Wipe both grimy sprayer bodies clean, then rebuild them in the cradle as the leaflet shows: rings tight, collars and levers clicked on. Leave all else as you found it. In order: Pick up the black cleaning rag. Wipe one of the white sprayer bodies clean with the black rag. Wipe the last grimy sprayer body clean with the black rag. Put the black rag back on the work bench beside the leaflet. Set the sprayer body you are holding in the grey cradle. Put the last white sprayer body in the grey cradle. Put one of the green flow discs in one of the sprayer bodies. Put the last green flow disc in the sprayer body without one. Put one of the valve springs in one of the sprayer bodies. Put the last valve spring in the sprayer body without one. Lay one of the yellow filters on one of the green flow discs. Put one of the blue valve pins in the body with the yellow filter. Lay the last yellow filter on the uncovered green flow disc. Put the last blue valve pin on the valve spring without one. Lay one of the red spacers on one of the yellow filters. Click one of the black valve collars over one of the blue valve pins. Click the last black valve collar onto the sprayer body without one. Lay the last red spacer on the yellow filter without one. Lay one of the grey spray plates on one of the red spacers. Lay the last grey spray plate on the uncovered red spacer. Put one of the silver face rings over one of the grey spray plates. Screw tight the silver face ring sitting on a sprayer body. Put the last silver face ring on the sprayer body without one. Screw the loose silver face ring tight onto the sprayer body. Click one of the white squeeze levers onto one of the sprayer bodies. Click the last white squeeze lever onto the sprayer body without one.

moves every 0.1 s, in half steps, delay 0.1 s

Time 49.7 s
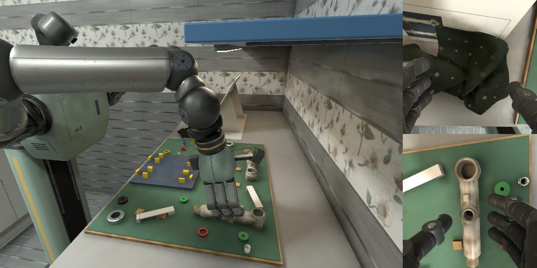C521 R518579349528596507480513403041t500470645i523529646m500529647r477529647e423504331 L489578499516598492480495402093t500556645i523445647m500445647r477445647e433504564

hold
R500520500 L499520502
R504540502 L498542504
R506544502502500501500 L498550504
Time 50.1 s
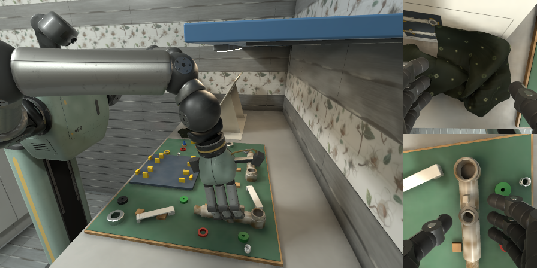C521 R518582349528596507480513403041t500470645i523529646m500529647r477529647e423505330 L489581500516598492480495402094t500557645i523445647m500445647r477445647e434505564

R504532502 L499544502
R500516500 L498532504
L497520501
L498508499
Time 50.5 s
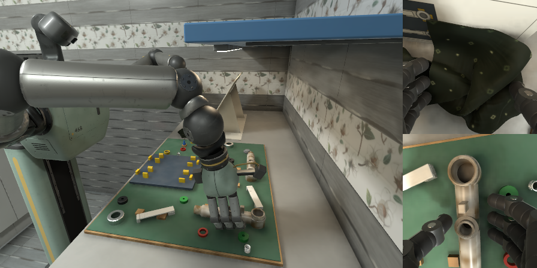C521 R519588350528596508480514403041t500470645i523529646m500529647r477529646e425508330 L489590500516598491480495402095t500557645i523445646m500445647r477445646e435510566

hold
hold
L497502501
R497502501t500503500i500497500m500496500r500497500 Lt500494500i500504500m500503500r500505500
R497504501t500507500i500493500m500493500r500494500 Lt500490500i500507500m500507500r500508500
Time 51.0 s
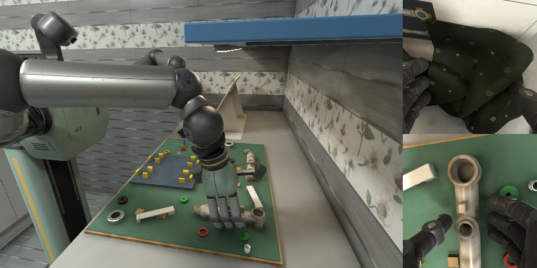C521 R519588350528596508480513403041t500470645i523529646m500529647r477528646e425508330 L489590500516598492480495402095t500557645i523445646m500444647r477445646e436509565

R497506501t500510500i500490500m500490500r500490500 Lt500487500i500510500m500510500r500511500
R499506502t500512500i500489500m500489500r500489500 Lt500491500i500511500m500512500r500513501
R498508504t500499500i500495500m500495500r500488500 Li500512500m500512500r500513501
R498508504i500495500m500499500r500490500 Lt500496500i500512500m500512500r500513501
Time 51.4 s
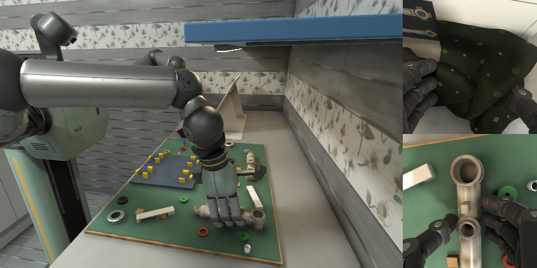C521 R519588349528596507480513403024t500478645i523519647m500519647r477521646e425508330 L489590500516598492480495402070t500545645i523457646m500457647r477456646e436510565

R498508504i500501500m500500499r500495500 L498502499t500496500i500512500m500512500r500512500
Ri500501500r500495500 Lt500494500i500512500m500512500r500512500
Rr500495500 Lt500492500i500512500m500512500r500512500
Lt500490500i500512500m500512500r500512500
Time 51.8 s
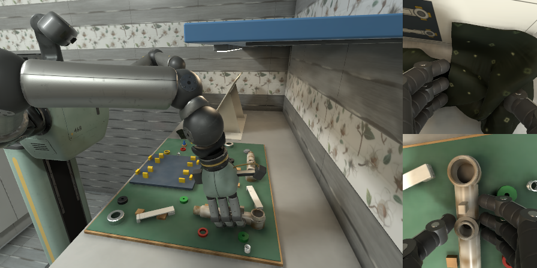C521 R519588349528596507480513403028t500474645i523519647m500519646r477520647e425508330 L489590500516598492480495402052t500540645i523472647m500471647r477469646e436510565

Lt500488500i500512500m500512500r500512500
Lt500488500i500512500m500512500r500511500
Rr500494500 Lt500488500i500505500m500507500r500511501
Lt500488500i500505500m500505500r500504501
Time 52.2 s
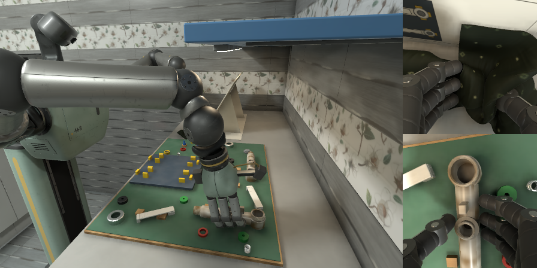C521 R519588349527596507480513403028t500474645i523519647m500519646r477520647e425508330 L489591500516598492480495402029t500529645i523483647m500483647r477481646e436510565

Rt500503499i500498499m500499500r500498499 Lt500487500i500504500m500504500r500504500
Rt500507499i500496499m500498500r500496499 Lt500498500i500502500m500502500r500501500
Rt500509497i500495498m500496499r500495498 Lt500496498i500504499m500505499r500505499
Ri500496499 Lt500493497i500506498m500507498r500507499
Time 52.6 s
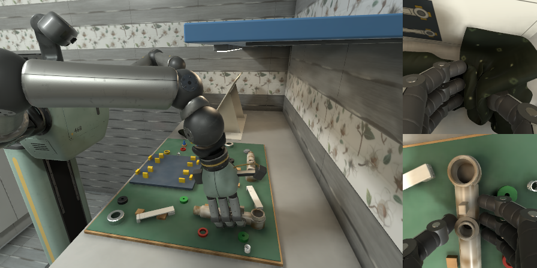C521 R519588349527596507480513403024t500477644i523517646m500519646r477520646e426508330 L489591500516598492480495402015t500520645i523487647m500487647r477486646e436510566

R498508504t500506498m500495499r500493499 Lt500491497i500507498m500507498r500507499
Lt500493498
Rr500495500 Lm500504499r500503499
Lt500495498i500502500m500505499r500503499
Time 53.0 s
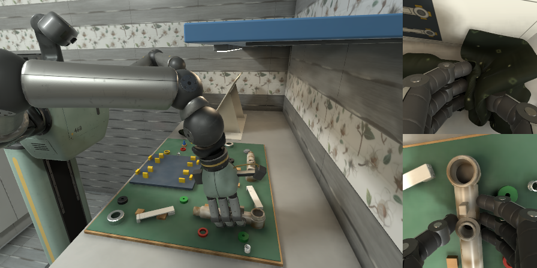C521 R519589349528596507480513403023t500478644i523517646m500518646r477519646e425508330 L489591500516598491480495402006t500515643i523494645m500491646r477492645e436510566

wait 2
Li500502500
hold
Lr500502500
hold
R498496504t500509498i500495499m500494498r500493499 L500484500498500499500t500494498m500505498r500503499e494490498
R495476502503504499500m500493498 L500456500494500498500t500495498
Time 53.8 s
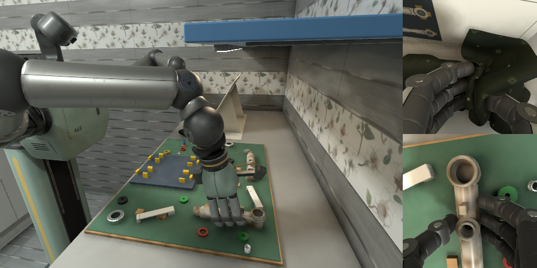C521 R519588350527596507480513403023t500478644i523516646m500518646r477519646e425508330 L489590500516598491480494402006t500515643i523495645m500491646r477493646e435509566

R479458513502522501500t500510497i500494498r500493498 L501418498491502496500t500495499
R454448537501548507500t500506498i500498499m500494498r500494498 L499382497485504494500t500496499m500505499r500502500
R436456560501564509500t500507498i500498500 L503358493483504493500t500497499r500501500e467472506
R428478576501564509500t500508498i500498500m500494498r500493498e499472519 L506356490483504493500t500497499m500504499e474460494
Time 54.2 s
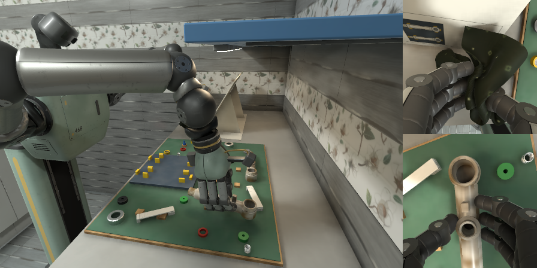C521 R513580355526597502456513411022t500478644i523514645m500518646r477518646e423505331 L490570500519597482478487403006t500515644i523495645m500491647r477493646e430508568

R425496582500562506500t500510497m500493498e500460530 L505370466482500497500t500498500i500499501e489454478
R425500584498564504500t500511497i500497499e503452546 L498390430477492508500t500499500m500503499r500500501e509450463
R423500583498564504500i500496499m500492498r500492498e503450555 L490424399477486519500t500499500e526454452
R422498585499566502500e504444569 L479462372477480525500t500499500e541468448
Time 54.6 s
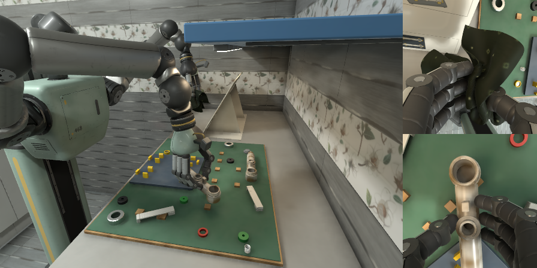C521 R494579375519597488416510446021t500479644i523514646m500518646r477518647e422493340 L489542485516593467484469406006t500516644i523494646m500491647r477493647e428495561

R424498581498564499500e505450573 L472492363478478528500e550484451
R422498585496564498500e505454582 L468500357479478530500t500499500e555494451
R426504580495564496500e508460585 L469502360477478530500e556504452
R434514570493564495500e515474586 L470504358477478530500
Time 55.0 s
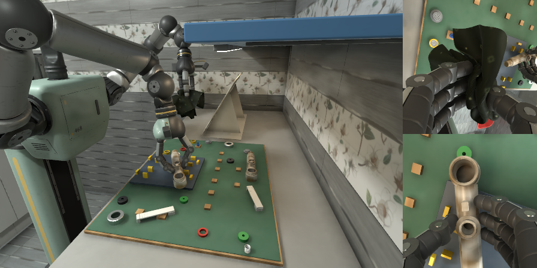C521 R477579393513596477401512492021t500478645i523513646m500517647r477518647e423482357 L483541454502589454508454411007t500516645i523494646m500492647r477493647e439493550

R454524548495550496500e521496560 L469516364476476531500
R478532521499528497500 L471540365475474535500
R496526500500510500500 L477574393473474534500
R498512495 L484612429473474534500
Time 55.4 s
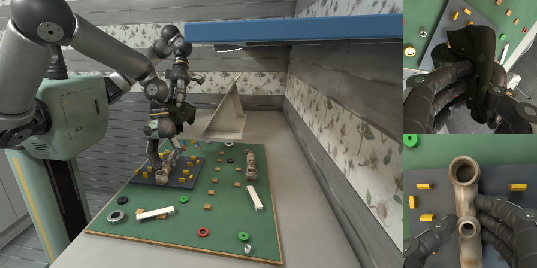C521 R471585400509595471402514515021t500478645i523513646m500517647r477518647e426482365 L477546429492581442532447422007t500516645i523494646m500492647r477493647e450497542

L488630461476474533500e540606523
Rt500512496i500499500r500492497 L490628481478478528500e524598525
L494606489483484521500
L495562496491490511500
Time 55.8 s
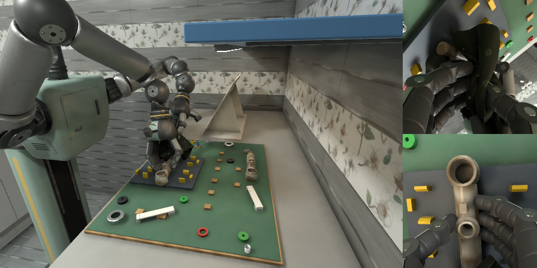C521 R471585399509595471402514516021t500478645i523513645m500517646r477517647e426483365 L476574420485566426558445439007t500516645i523494646m500492647r477493647e460522546

L496530498496494505500
hold
Rt500513496i500496499m500494498 L498502499
Lt500499500
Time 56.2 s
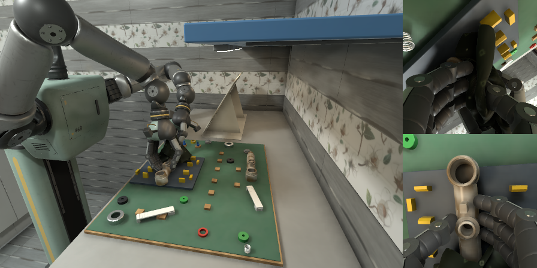C521 R471585399509595471402514516021t500478645i523513645m500517646r477517647e426483365 L475578420486564425561446442007t500516645i523494646m500492647r477493647e460525547

hold
hold
L497500497
L494500482
L492500467
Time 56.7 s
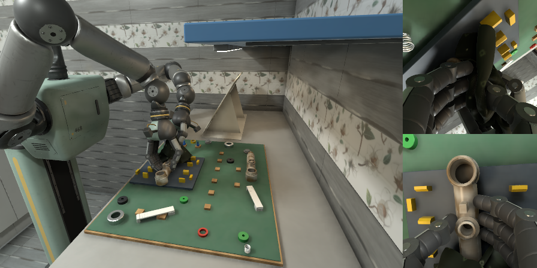C521 R471585399509595471402514516021t500478645i523513645m500516646r477517647e427483365 L475578419486564425561446442007t500517645i523495646m500492647r477493647e461525546

L491500459
L491500464m500502500
R500502500503500499500 L494502489
L500502522
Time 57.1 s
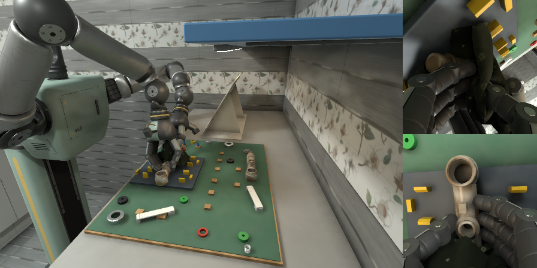C521 R471585399509595471402514516021t500478645i523513645m500516646r477518647e426483365 L474578413486565425560446442007t500517645i523498645m500492647r477493647e463524541

L504500538t500498499
L505500536
L500500506
L495500476
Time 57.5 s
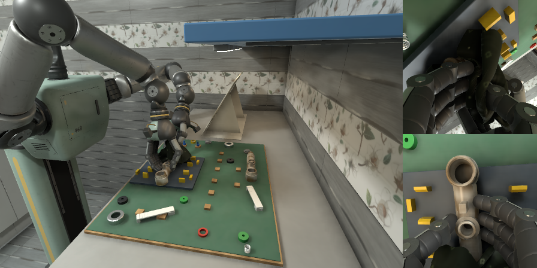C521 R471585399509595471402514516021t500478645i523513645m500516646r477518647e426483365 L475578419486564425561446442006t500517645i523495646m500492647r477493647e461525546

L491500459
L491500464
L495502491
L502502522
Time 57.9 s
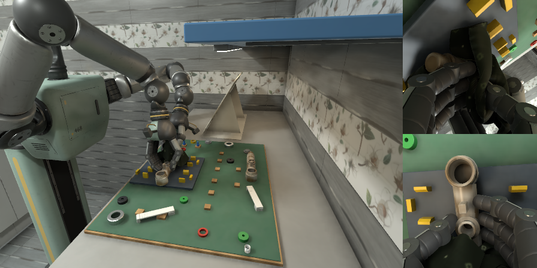C521 R471585399509595471402514516021t500478645i523513645m500517646r477518647e427483365 L474578413486565425560446442006t500517645i523497645m500492647r477493647e463525541

L504502538
L503500534
L498498504
L494500474
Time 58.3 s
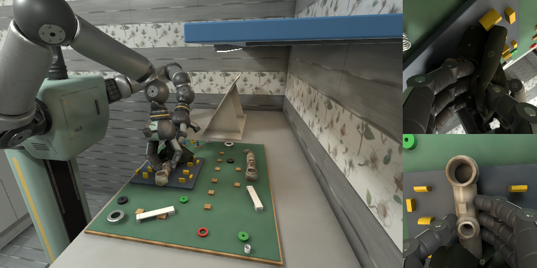C521 R471585399509595471402514516021t500478645i523513645m500517646r477518647e426483365 L475578419486564425561445442006t500517645i523495646m500492647r477493647e461526545

L492500462
L492500467
L494502489
L501500520
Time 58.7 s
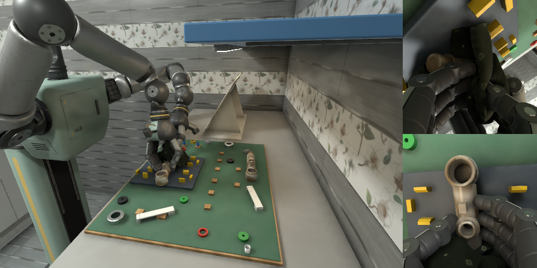C521 R471585399509595471402514516021t500478645i523513645m500517646r477518647e426483365 L474578413486565425560446442006t500517645i523498645m500493647r477493647e464525541

L505500536
L505500535
L500498506
L493498475
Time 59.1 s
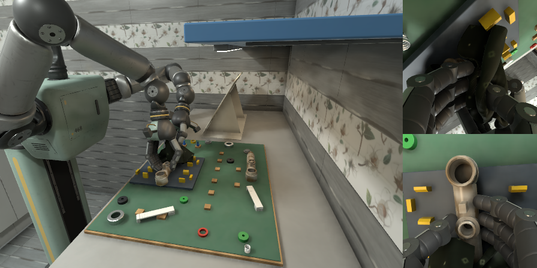C521 R471585399509595471402514516021t500478645i523513645m500517646r477518647e426483365 L475578419486564425561446442006t500517645i523495646m500492647r477493647e461527546

L493500460
L493500465
L495502491
L500502522
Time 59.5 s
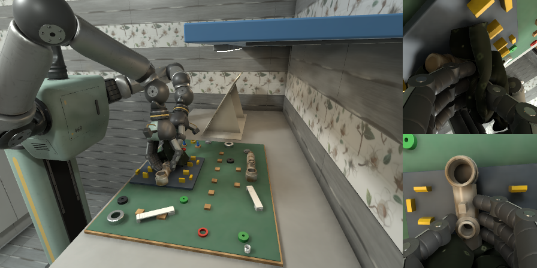C521 R471585399509595471402514516021t500478645i523513645m500517646r477518647e426483365 L474578413486565425560446442006t500517645i523497645m500493647r477493647e464526541

L503500536
L505500536
L504500523
hold
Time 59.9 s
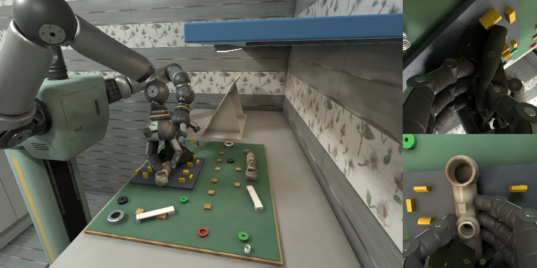C521 R471585399509595471402514516021t500478645i523513645m500517646r477518647e426483365 L475578420486564425561445442006t500517645i523495646m500492647r477493647e460527547

hold
hold
L496498490
L494500474
L494500463
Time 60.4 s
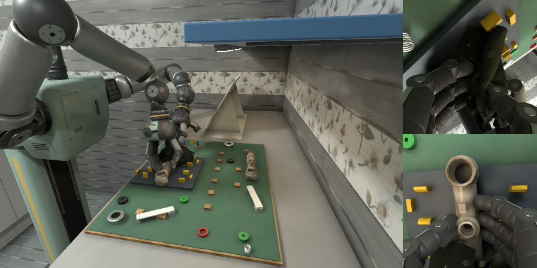C521 R471585399509595471402514516021t500478645i523513645m500517646r477518647e426483365 L475578420486564425561446442006t500517645i523495646m500492647r477493647e461527546

L491500459
hold
L497502507
L502502531
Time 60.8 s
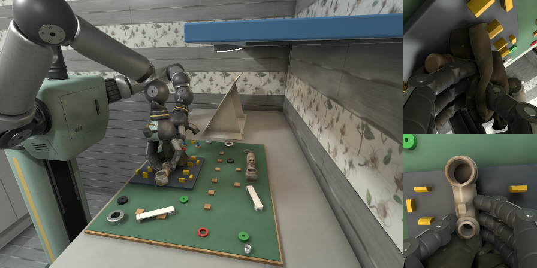C521 R471585399509595471402514516021t500478645i523513645m500517646r477518647e426483365 L474578413486565425560446442006t500517645i523498645m500493647r477493647e463527542

L505500541
L502500522
L496500488
L493500465
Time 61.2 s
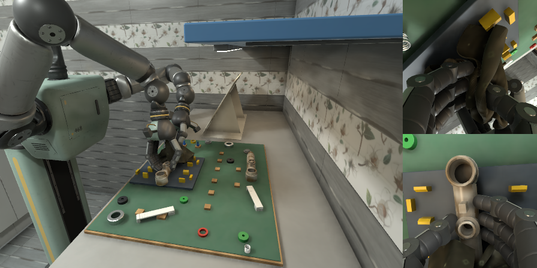C521 R471585399509595471402514516021t500478645i523513645m500517646r477518647e426483365 L475578419486564425561445442006t500517645i523495646m500493647r477493647e462528545

L491500459
L492502477
L499502508
L502500531
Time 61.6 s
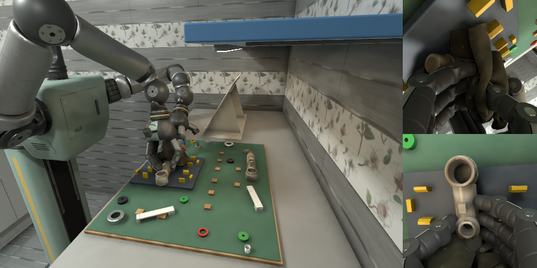C521 R471585399509595471402514516021t500478645i523512645m500517646r477518647e426483365 L474578413486564425560446442006t500517645i523498645m500493647r477493647e464528542

L503500540
L502500531
hold
hold
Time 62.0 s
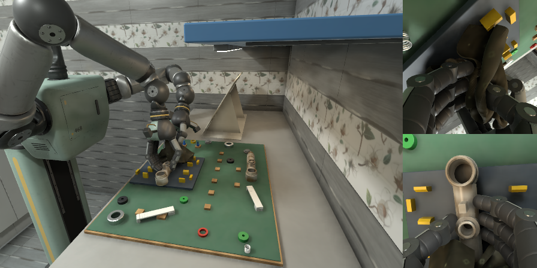C521 R471585399509595471402514516021t500478645i523513645m500517646r477518647e426483365 L475578420486564425561446442006t500517645i523495646m500493647r477493647e461528547

hold
hold
L497498490
L495500476
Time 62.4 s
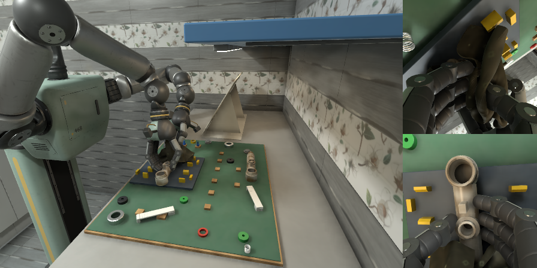C521 R471585399509595471402514516021t500478645i523513645m500517646r477518647e426483365 L475578420486564425561446442006t500517645i523495646m500493647r477493647e461528547

L493500465
L491500459
hold
L498502506
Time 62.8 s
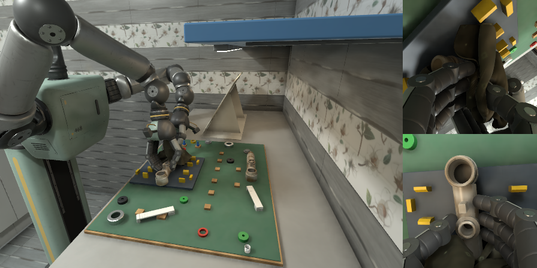C521 R471585399509595471402514516021t500478645i523512645m500517646r477518647e426483365 L474578413486564425560446442006t500517645i523498645m500493647r477493647e464528541

L502500531
L505500541
L502500522
L496500488
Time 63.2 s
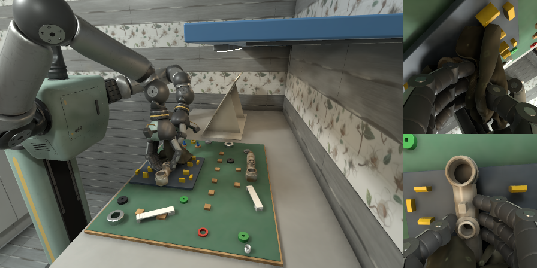C521 R471585399509595471402514516021t500478645i523513645m500517646r477518647e426483365 L475578419486564425561445442006t500517645i523495646m500493647r477493647e461529546

L492500467
L491500459
hold
L499502508
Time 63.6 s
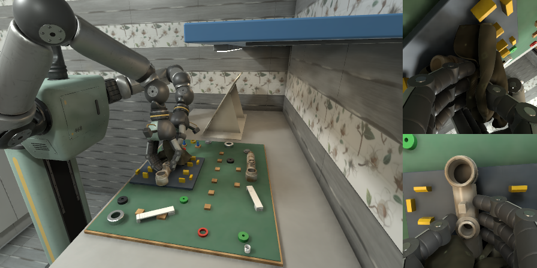C521 R471585399509595471402514516021t500478645i523512645m500517646r477518647e426483365 L474578413486564425560445442006t500517645i523497645m500493647r477493647e464528541

L502502531
L503502540
L503500529
L501498513
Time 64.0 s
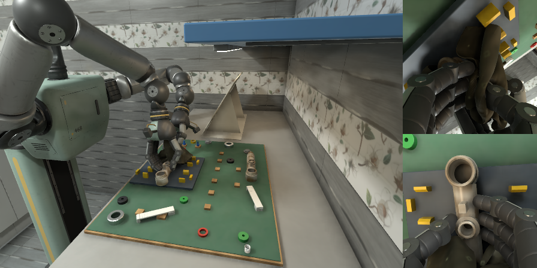C521 R471585399509595471402514516021t500478645i523513645m500517646r477518647e426483365 L475578419486564425561446442006t500517645i523495646m500493647r477493647e461530547

hold
hold
hold
L498500495
L495500481
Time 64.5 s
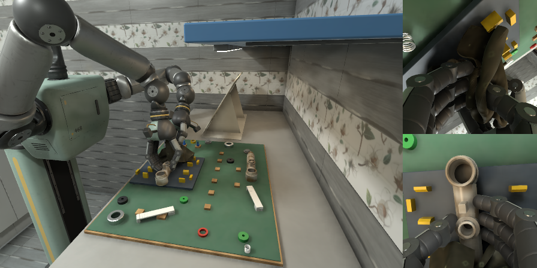C521 R471585399509595471402514516021t500478645i523513645m500517646r477518647e426483365 L475578420486564425561446442006t500517645i523495646m500493647r477493647e461530547

L494500467
L492500462
L490502466
L495502491
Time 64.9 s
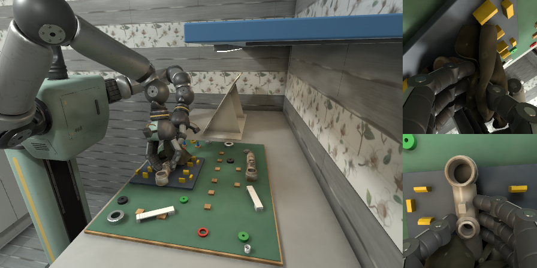C521 R471585399509595471402514516021t500478645i523512645m500517646r477518647e427483365 L474578414486564425560445442006t500517645i523497645m500493647r477493647e464529541

L500502522
L503500536
L503500534
L500500506
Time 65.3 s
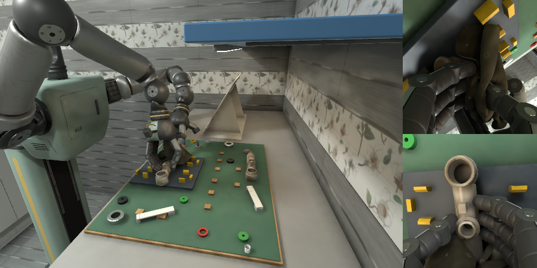C521 R471585399509595471402514516021t500478645i523513645m500517646r477518647e426483365 L475578417486564425560446442006t500517645i523497645m500493647r477493647e463530544

L495498476
L493498460
L493502465
L495504491
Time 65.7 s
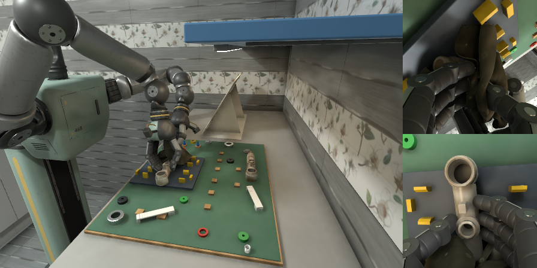C521 R471585399509595471402514516021t500478645i523512645m500517646r477518647e426483365 L474578414486564425560445442006t500517645i523497645m500493647r477493647e464530541

L500500522
L502500538
L503500534
L500500506
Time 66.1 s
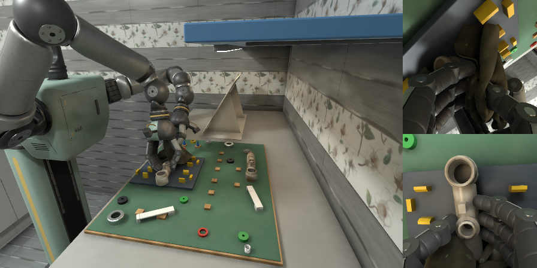C521 R471585399509595471402514516021t500478645i523513645m500517646r477518647e426483365 L475578417486564425560445442006t500517645i523496646m500493647r477493647e463530545

L495500476
L493500460
L491502464
L495502491
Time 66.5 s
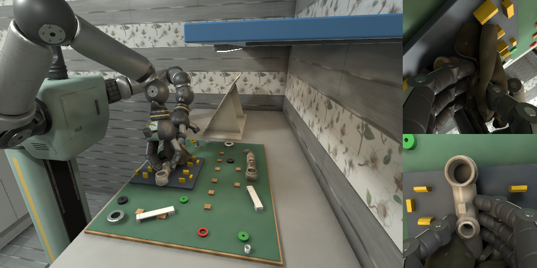C521 R471585399509595471402514516021t500478645i523512645m500517646r477518647e426483365 L474578414486564425560445442006t500517645i523497645m500493647r477493647e465530541

L500500522
L503500536
L505500536
L504500521
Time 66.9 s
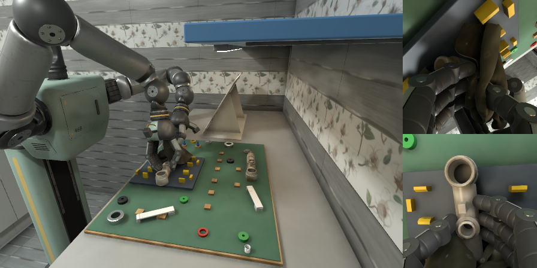C521 R471585399509595471402514516021t500478645i523513645m500516646r477518647e426483365 L475578419486564425561446442006t500517645i523496646m500493647r477493647e462531546

hold
hold
L496498498
hold
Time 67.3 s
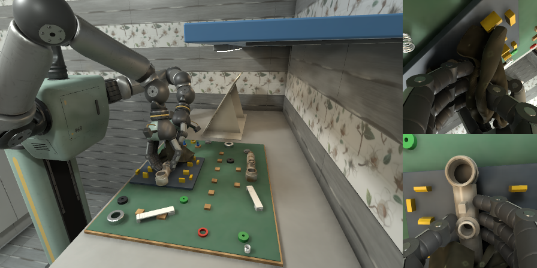C521 R471585399509595471402514516021t500478645i523513645m500517646r477518647e426483365 L475578420486564425561445442006t500517645i523495646m500493647r477493647e461531547

hold
hold
L497500497
L496500483
L494500467
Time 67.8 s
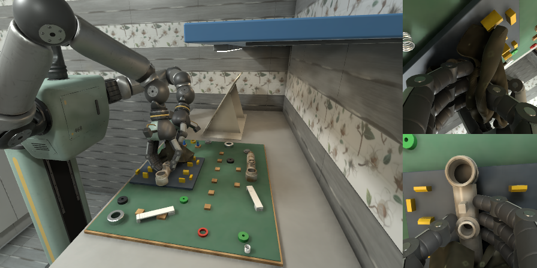C521 R471585399509595471402514516021t500478645i523513645m500517646r477518647e426483365 L475578419486564425561446442006t500517645i523495646m500493647r477493647e462531546

L493500460
L491502464
L495504491
L500502522
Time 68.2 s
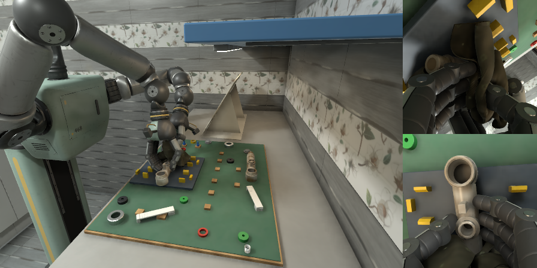C521 R471585399509595471402514516021t500478645i523512645m500516646r477518647e426483365 L474578413486564425560446442006t500517645i523498645m500493647r477493647e465531541

L502500538
L503500536
L500500506
L495500474
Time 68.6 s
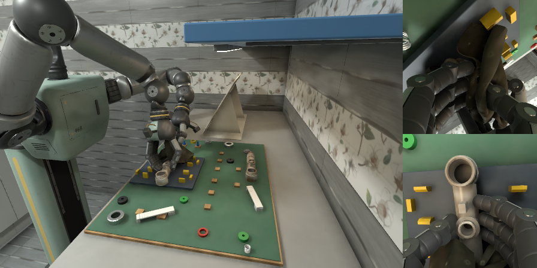C521 R471585399509595471402514516021t500478645i523513645m500516646r477518647e426483365 L475578419486564425561445442006t500517645i523495646m500493647r477493647e462532546

L493500460
L491502464
L495502491
L500502522
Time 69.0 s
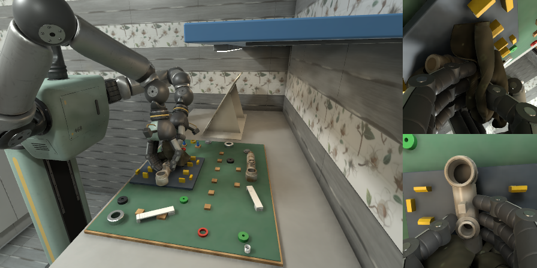C521 R471585399509595471402514516021t500478645i523512645m500516646r477518647e426483365 L474578413486565425560446442006t500517645i523498645m500493647r477493647e465531541

L503500536
L503500534
L501500507
L495500476
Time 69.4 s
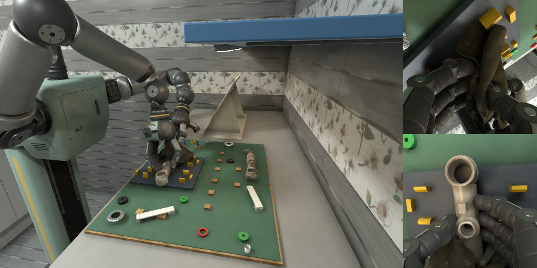C521 R471585399509595471402514516021t500478645i523512645m500516646r477518647e426483365 L475578419486564425561445442006t500517645i523495646m500493647r477493647e462532546

L493500460
L491500464
L495502491
L500500522
